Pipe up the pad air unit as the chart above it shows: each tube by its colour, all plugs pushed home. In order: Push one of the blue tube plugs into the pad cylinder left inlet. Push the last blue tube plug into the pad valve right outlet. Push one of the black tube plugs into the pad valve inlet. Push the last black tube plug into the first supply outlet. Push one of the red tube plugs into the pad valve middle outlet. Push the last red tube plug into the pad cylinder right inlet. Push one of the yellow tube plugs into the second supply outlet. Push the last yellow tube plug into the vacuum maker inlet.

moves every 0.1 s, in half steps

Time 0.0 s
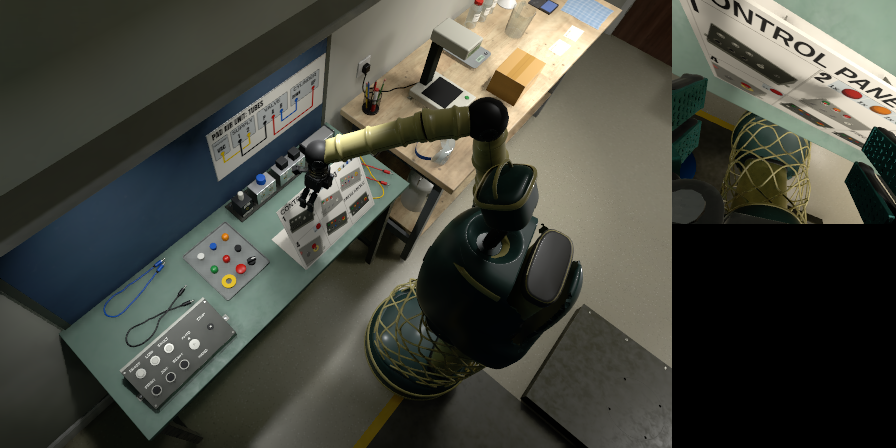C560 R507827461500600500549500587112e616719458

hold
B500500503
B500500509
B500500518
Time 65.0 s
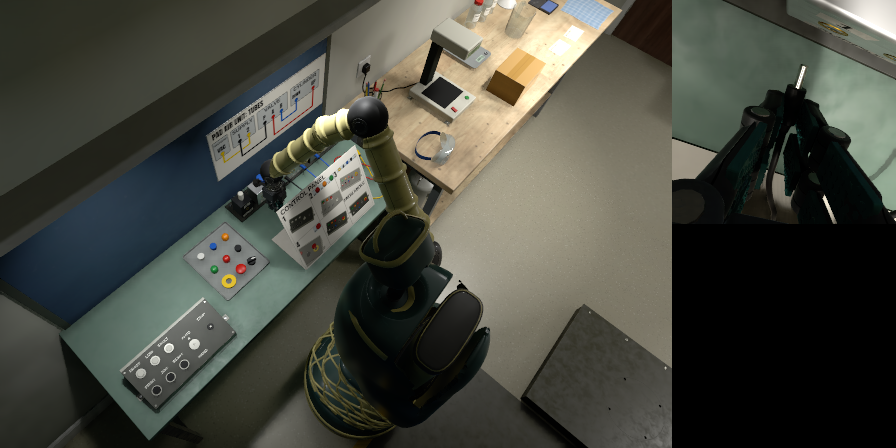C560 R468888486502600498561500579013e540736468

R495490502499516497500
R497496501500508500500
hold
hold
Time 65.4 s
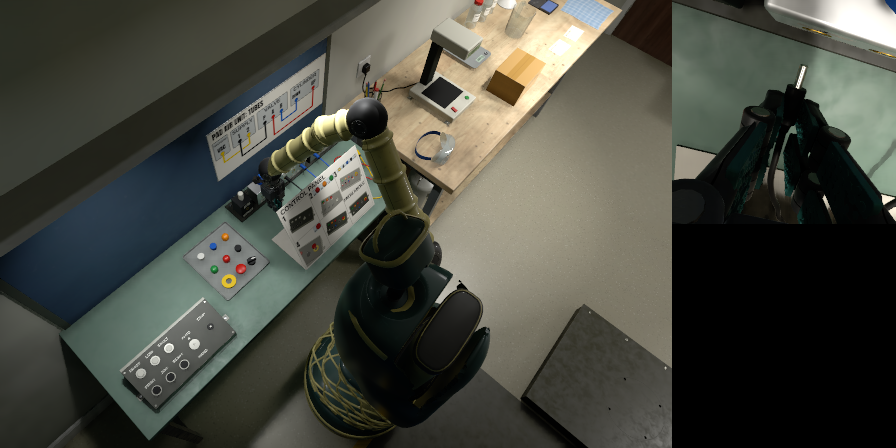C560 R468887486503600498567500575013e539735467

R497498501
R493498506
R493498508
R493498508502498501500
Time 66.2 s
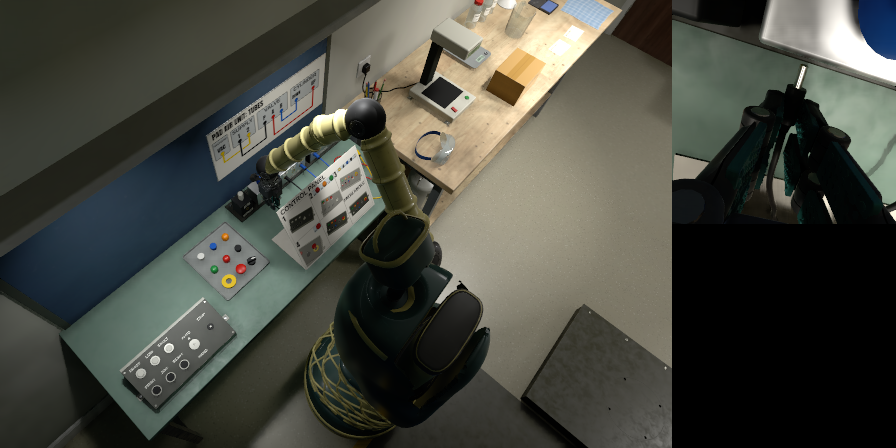C560 R465886489503600498566499575013e538736468

R491498507
R491500507
R491500507
R491500507
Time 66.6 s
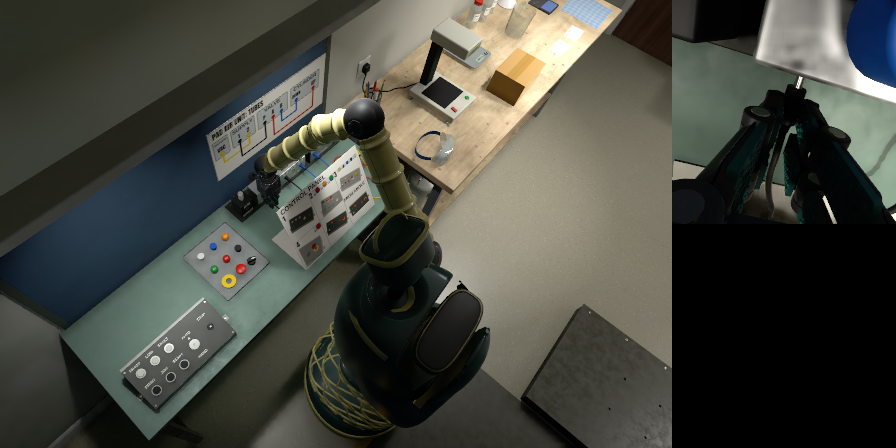C560 R464886490503600498566499575013e537737469

R489500507499500502500
R489500507e503506516
R488500508
R488500508
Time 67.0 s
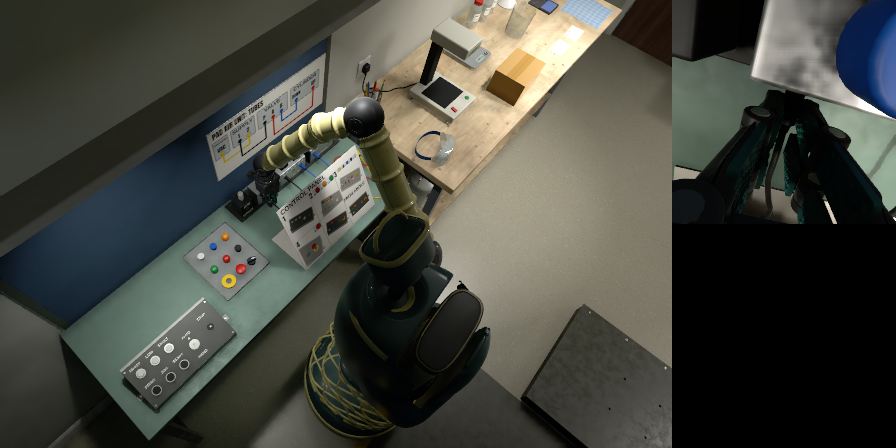C560 R462886492502600498566500575013e537738471

R488500510
R485500511
R484500513
R482500513
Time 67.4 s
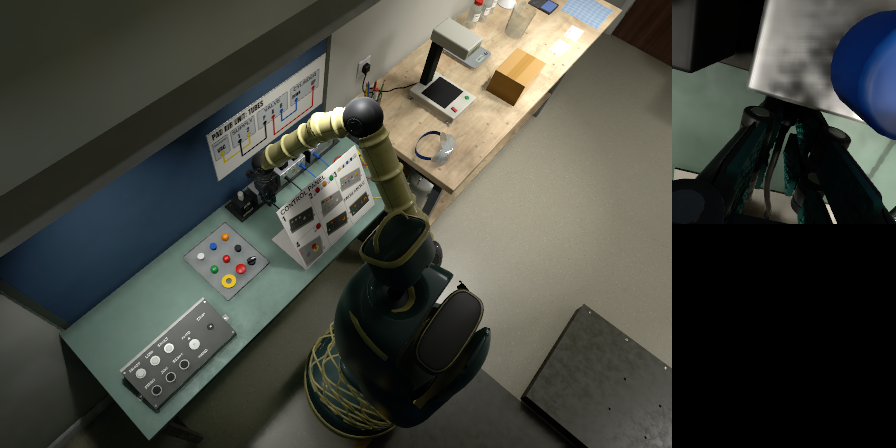C560 R461886493503600497566500575013e537739472

R498500499502500501500
hold
hold
hold
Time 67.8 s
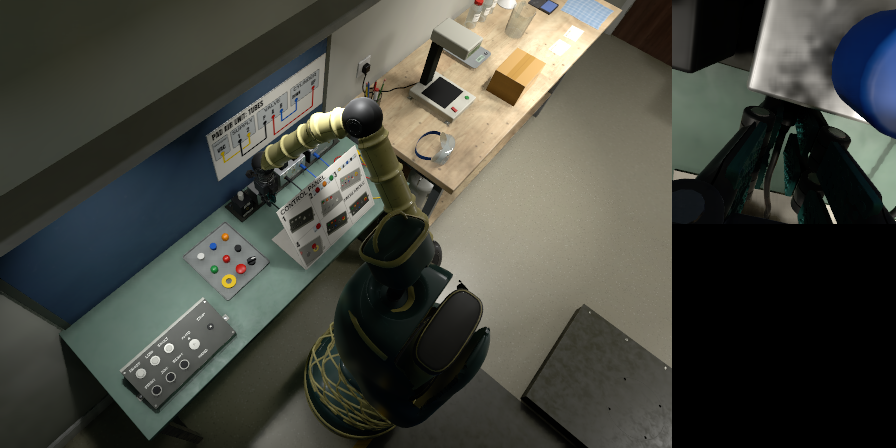C560 R461886493503600498566499575012e536739471

hold
hold
R499498497
R501498498
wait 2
R501498496499500502530
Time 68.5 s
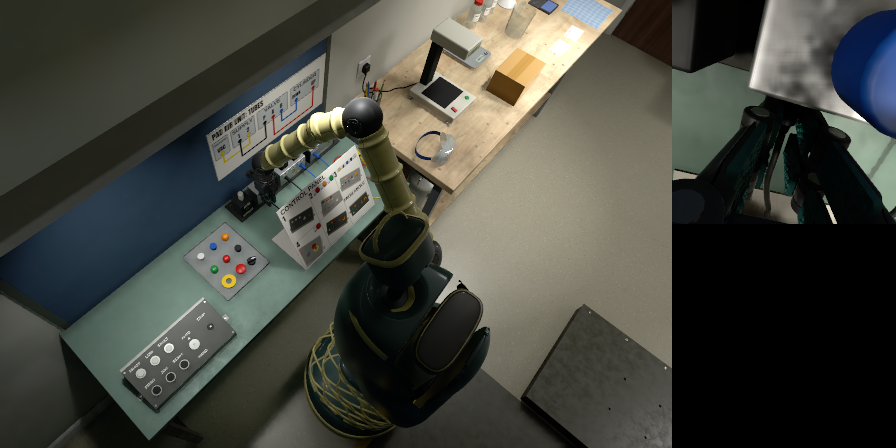C560 R461886493503600498566500575012e536739471

hold
hold
R500500500
hold
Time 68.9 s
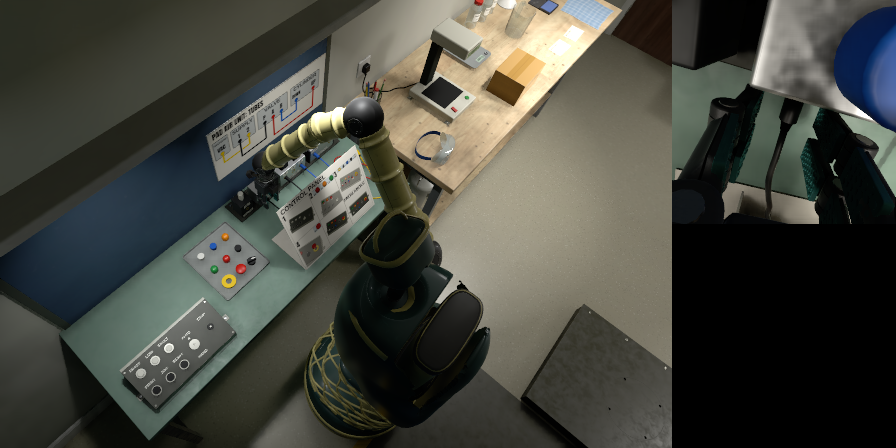C560 R461886492502600498566500575043e537738471

hold
R503496499
R503490497
R507476498
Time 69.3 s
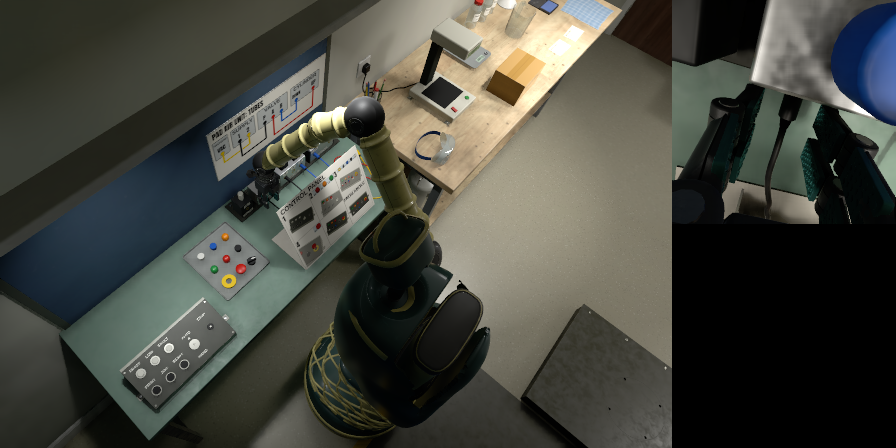C560 R461885492502600498566500575043e538738471

R515458501500502500500
R530446511500510500500
R547442522500522500500
R559450535500536500500
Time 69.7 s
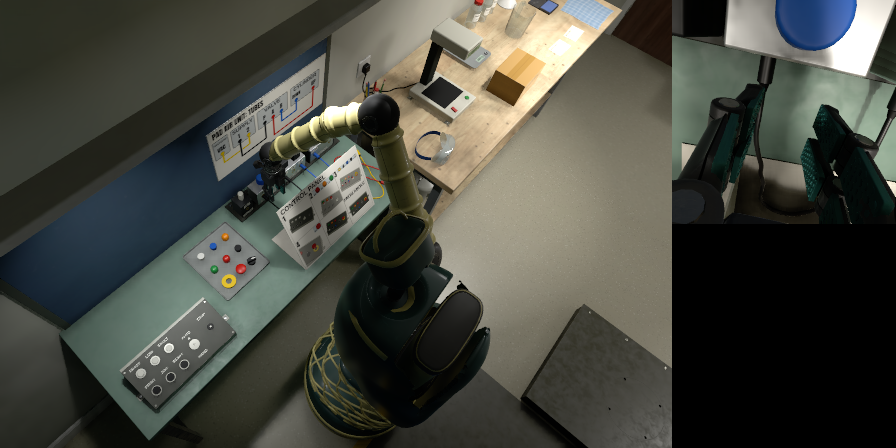C560 R469874496501600498574501567043e547732468

R571468550500550500500
R577484557501558498500
R579494562501560498500e531484490
R579498562501560498500
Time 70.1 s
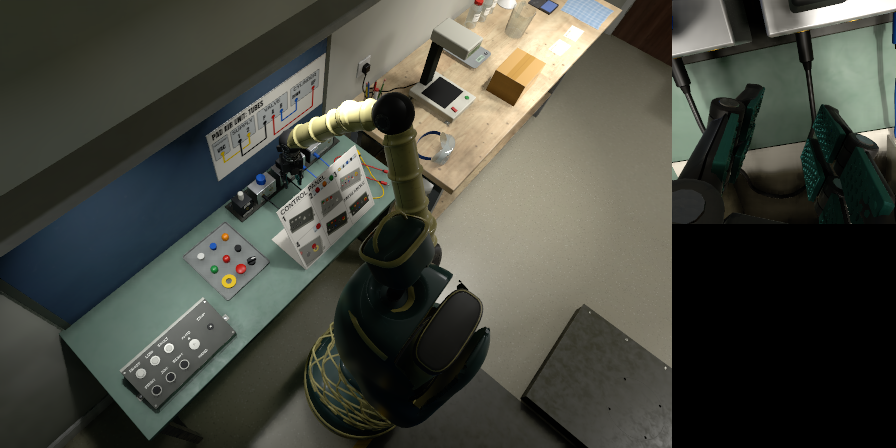C560 R486870508500600498595500530043e556726465

R581500563500560500500
R579502562502560501500
R577502561503562499500
R577500561501562498500
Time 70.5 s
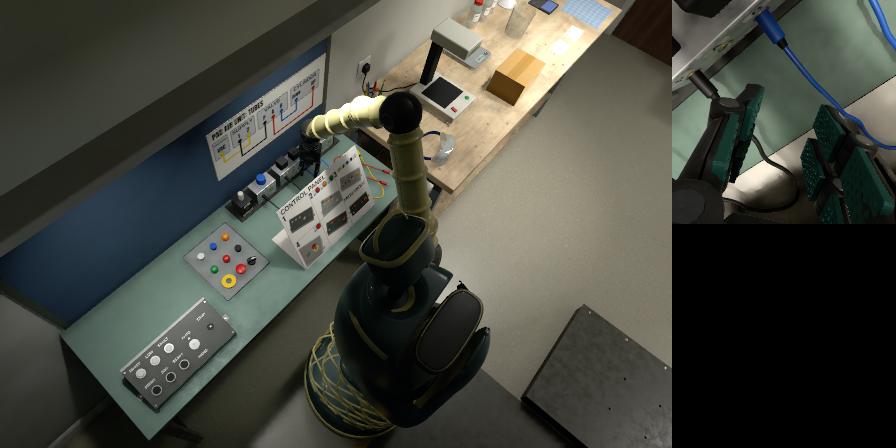C560 R503871521499600498599501485043e560724464

R577500561501562498500e508498501
R580502560501560498500
R580502560501560498500
R579502557503562499500
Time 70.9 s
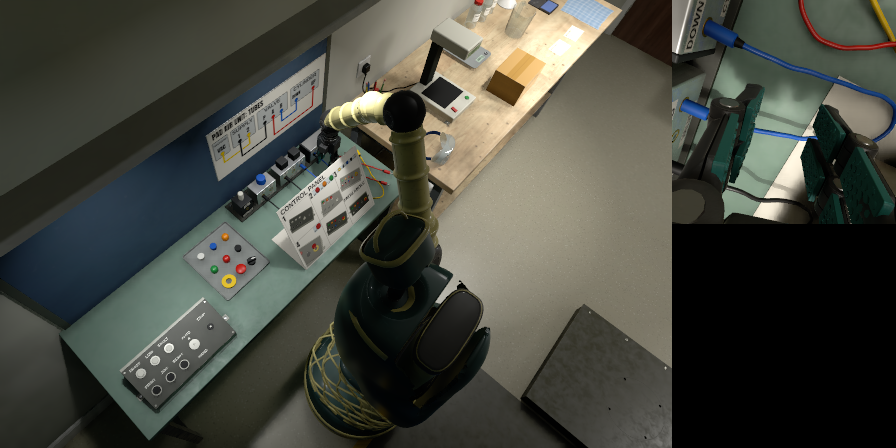C560 R520871535498600498582500443043e563724465

R581502552503562499500
R586500545501562498500
R590500534501562498500
R594502523501560498500
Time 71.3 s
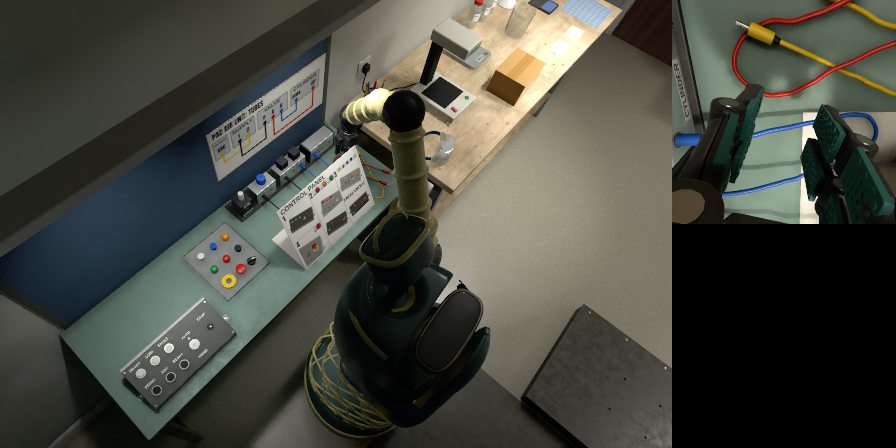C560 R539872544498600499547500412043e563725466

R598502511501558498500e506496496
R603502505501556498500e510494495
R608504498501554498500e510494495
R605512493501552498500e509498504
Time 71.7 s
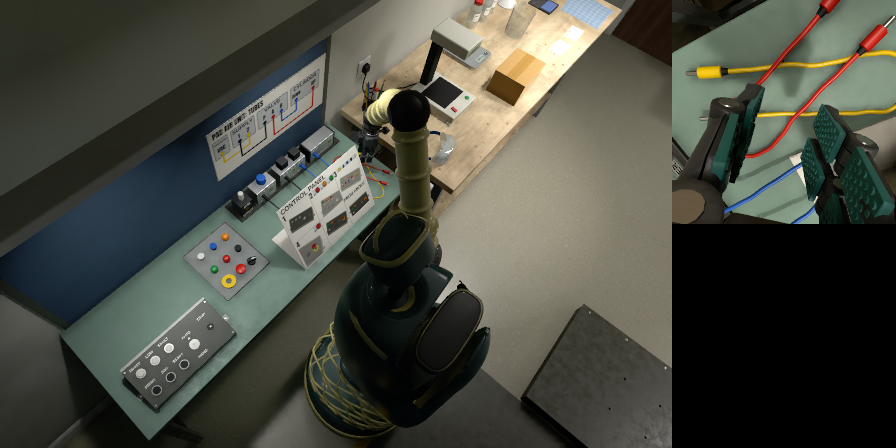C560 R562873544499600500507500400043e566723465

R600524490499548497500e510504514
R588532493499542497500e509510522
R573536493499536497500e505512526
R552528494501526496500e502510522
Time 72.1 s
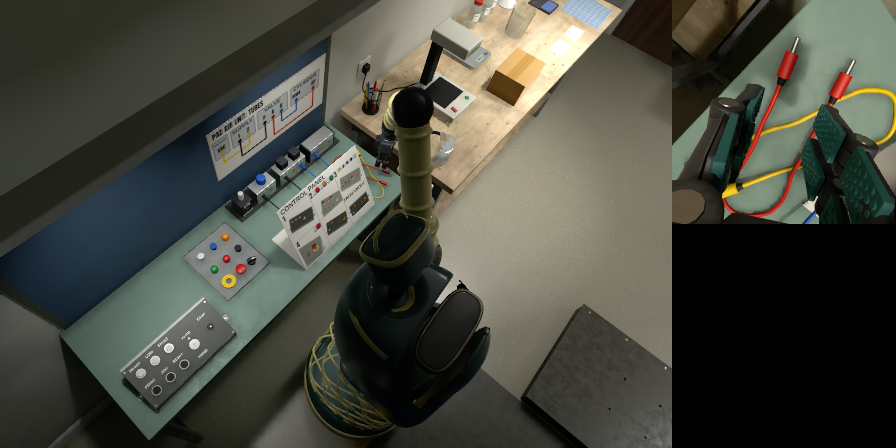C560 R579879543499600500477500403043e569725470

R530518494501516498500e499508515
R514508497501508498500e497504507
hold
hold
